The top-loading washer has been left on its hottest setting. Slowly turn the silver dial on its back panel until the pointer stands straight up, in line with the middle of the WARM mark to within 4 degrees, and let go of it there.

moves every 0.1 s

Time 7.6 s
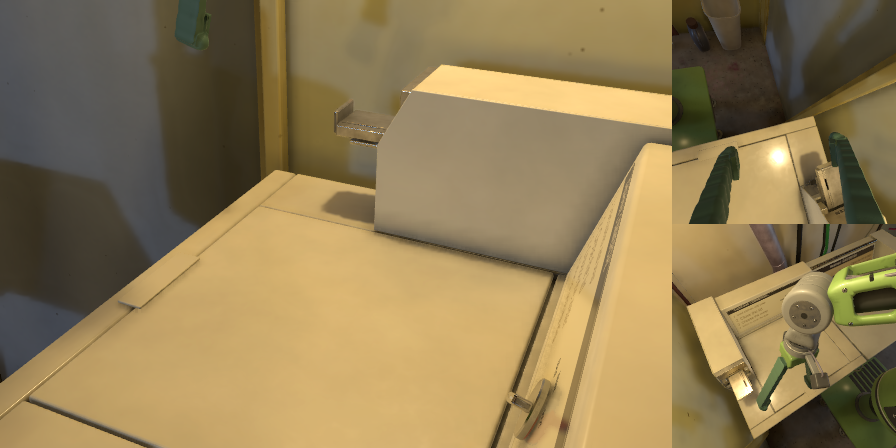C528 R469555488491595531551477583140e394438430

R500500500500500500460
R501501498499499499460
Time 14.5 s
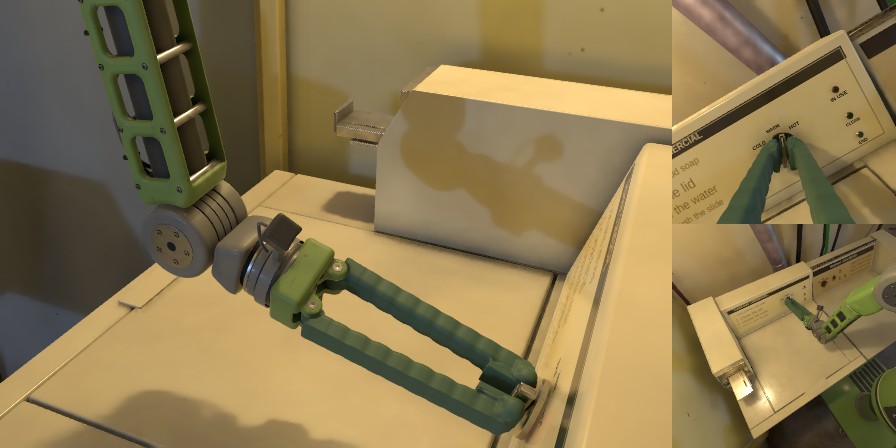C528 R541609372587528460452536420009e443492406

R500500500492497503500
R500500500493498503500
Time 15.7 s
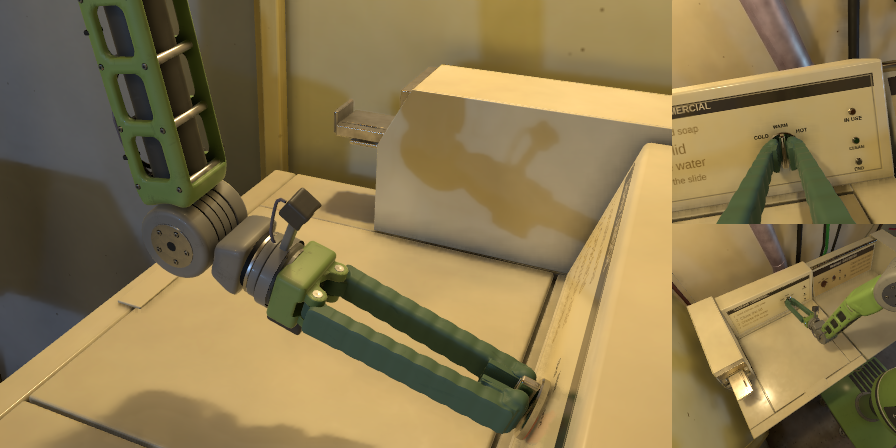C528 R541609372587528460458501409009e443492406

hold
hold
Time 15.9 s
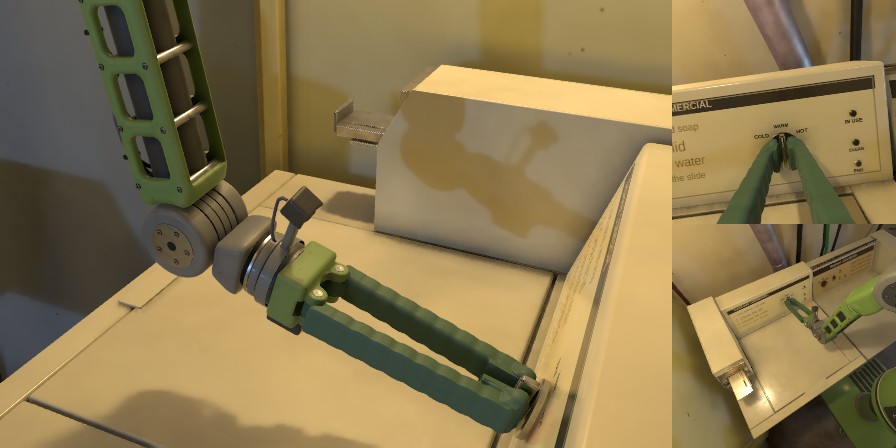C528 R541609372587529460458500409009e443492406

R500500500500500500521
hold
hold
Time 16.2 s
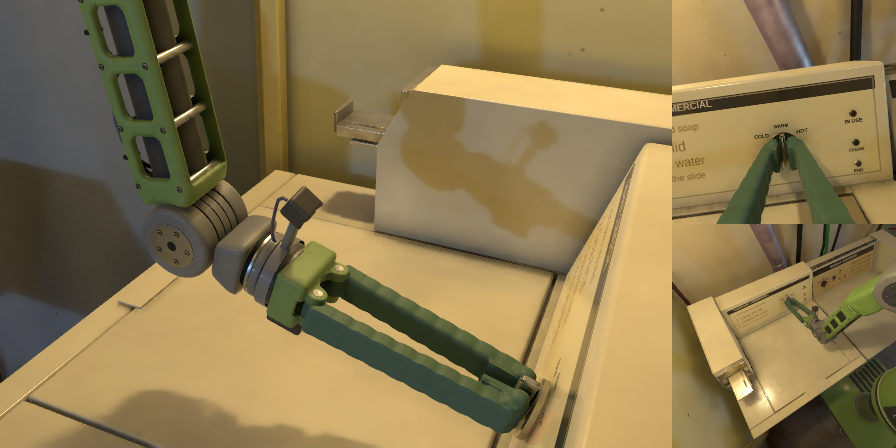C528 R541609372587529460458500409009e443492406

hold
hold
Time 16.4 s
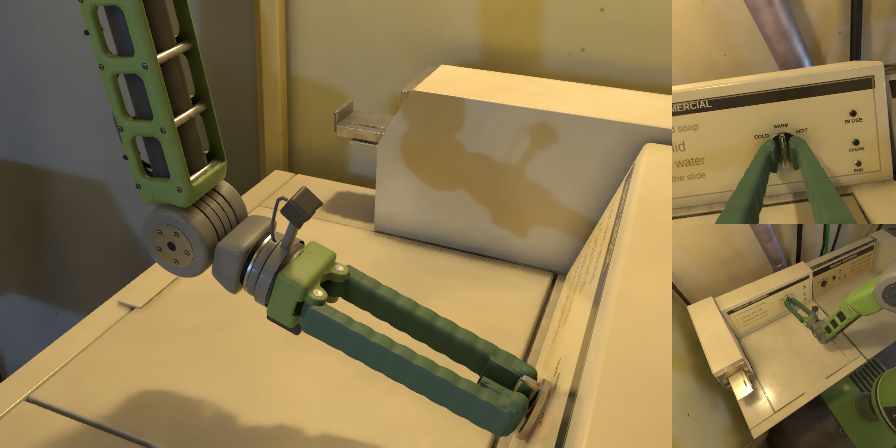C528 R541609372587529460458500409022e443492406

hold
R499500500500500500540
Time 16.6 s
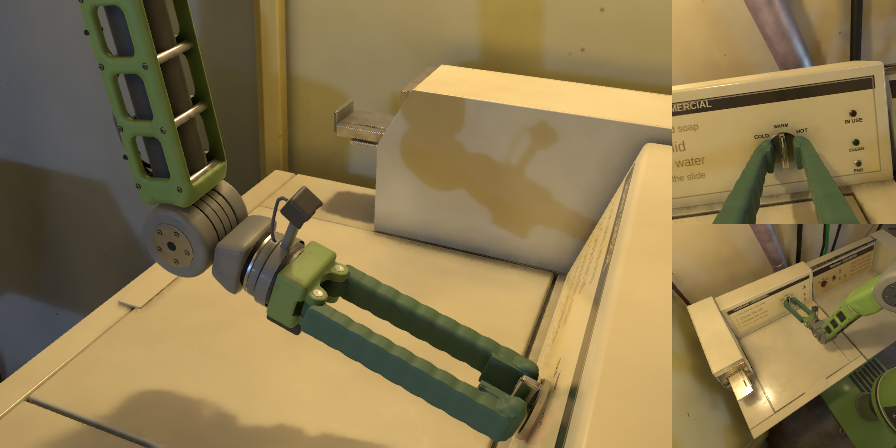C528 R541609372587529460458500409030e443492406

R497499501500500500540
R494498503500500500540
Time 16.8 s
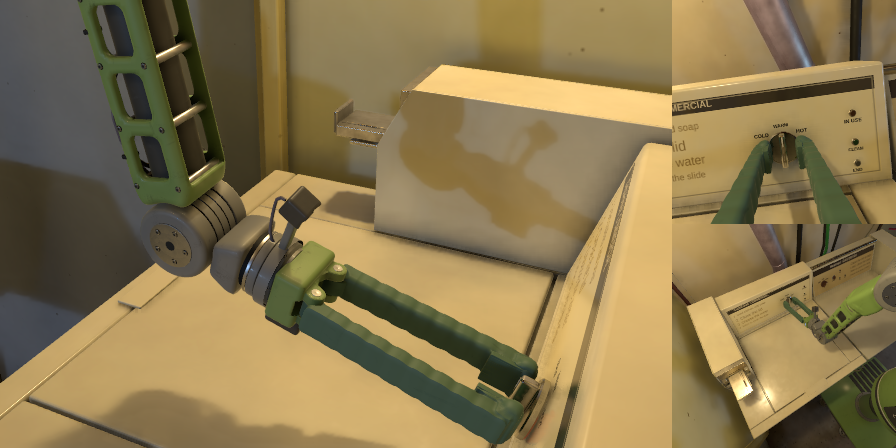C528 R540608372587529460458500409042e443492407

R486495507500500500540
R477492511500500500540
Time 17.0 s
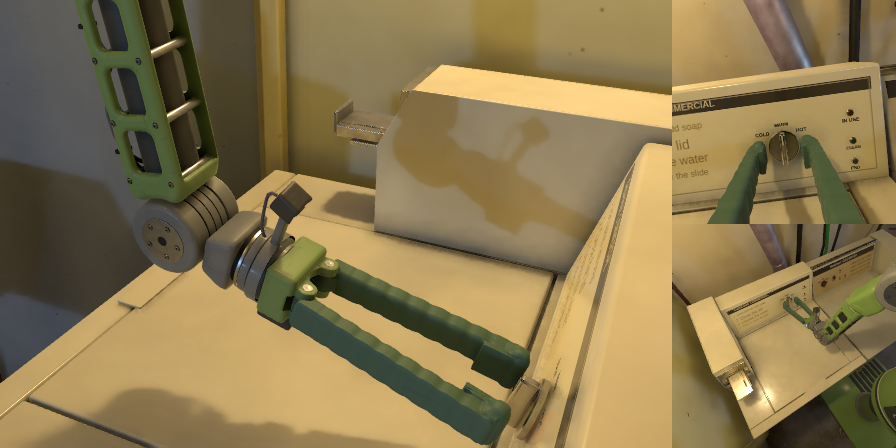C528 R539608373587529460459500409055e442490408

R471490513500500500540
R469490514500500500540
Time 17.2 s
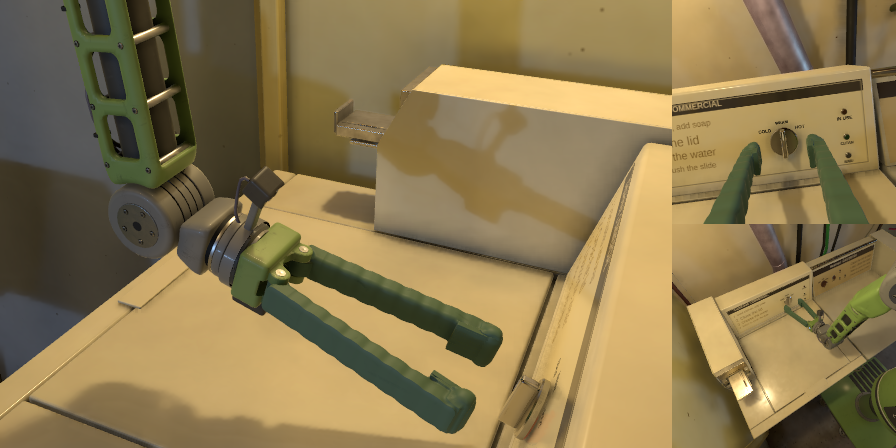C528 R531605377587529461459500409078e441487410

R471490513500500500540
R475492512499500500540
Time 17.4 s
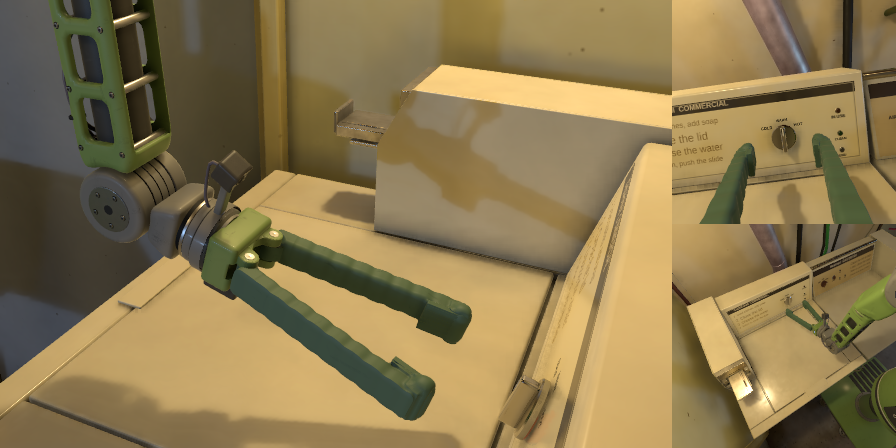C528 R526604379587529461459500409091e440483412

R483495508499501500540
R492498504500501500535
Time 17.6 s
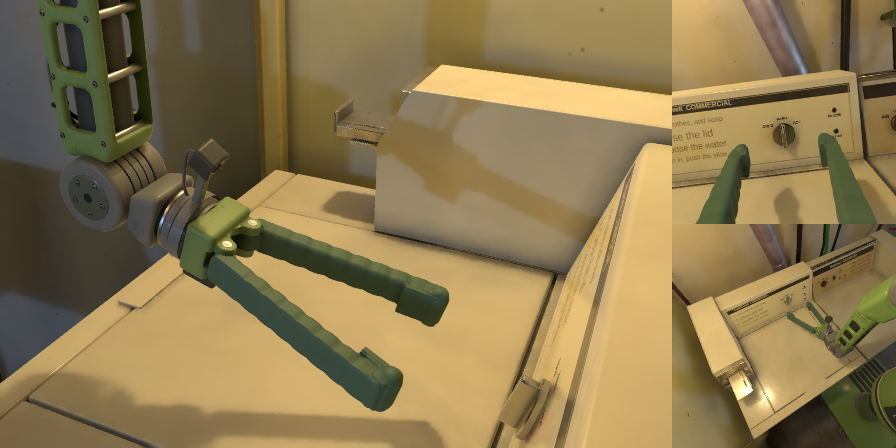C528 R520602382587529460459499409114e439482414

R497499501
hold
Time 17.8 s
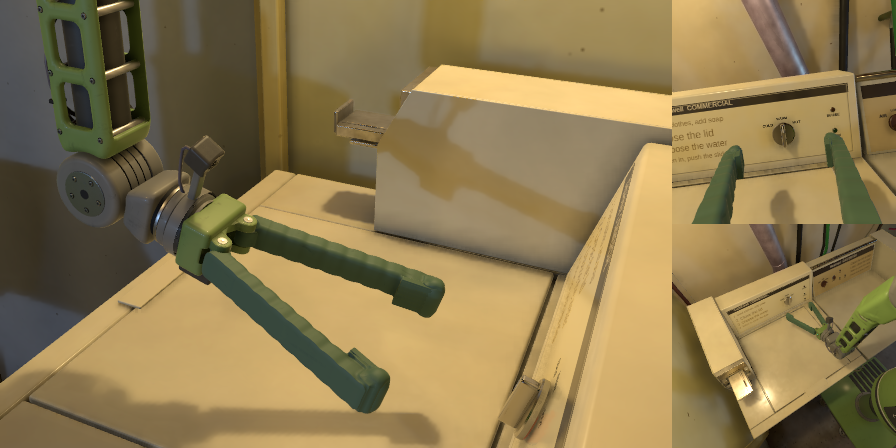C528 R519602382587529460458499409132e439481415

hold
hold
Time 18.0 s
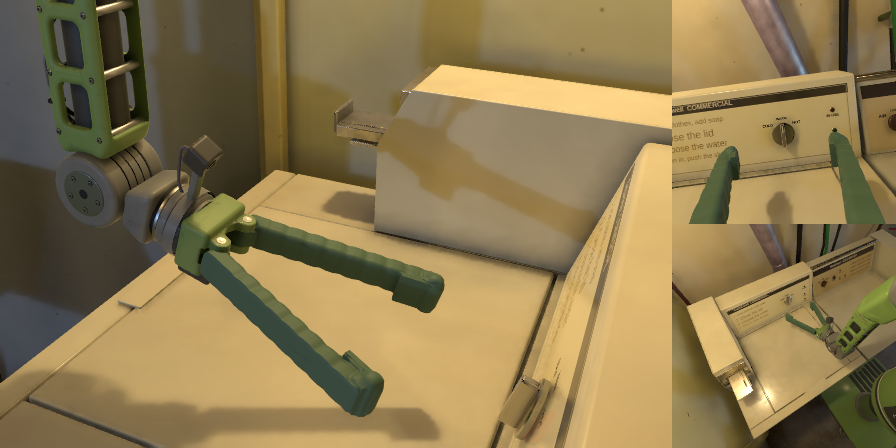C528 R519601382587529460458499409140e439481415

hold
hold
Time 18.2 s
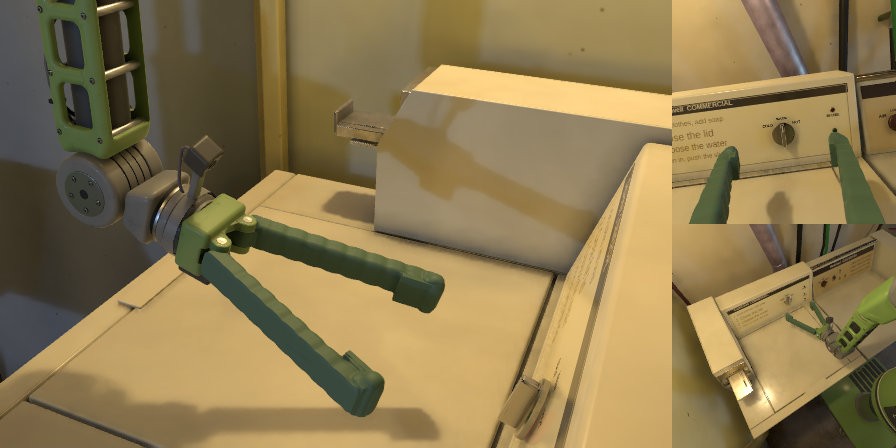C528 R519602382587529460458499409140e439481415

hold
hold
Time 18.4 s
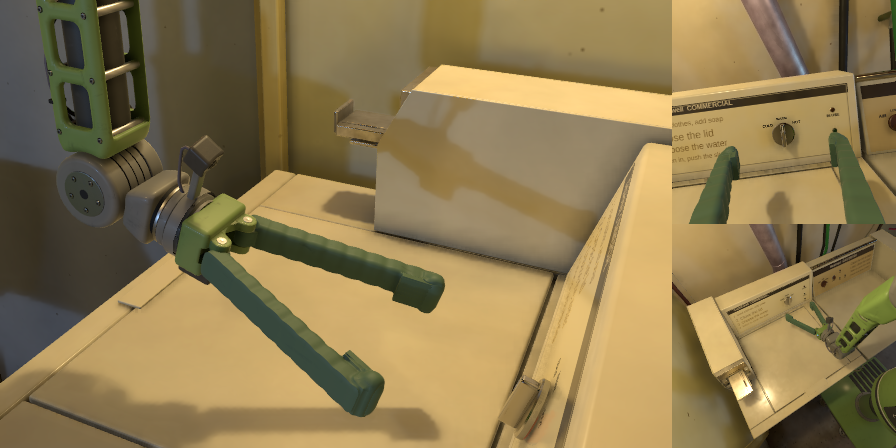C528 R519602382587529460458499409140e439481415

hold
hold
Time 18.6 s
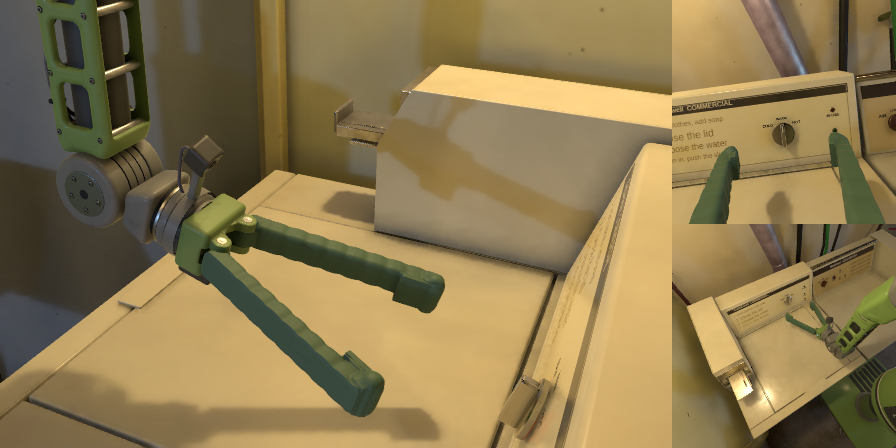C528 R519602382587529460458499409140e439481415

done
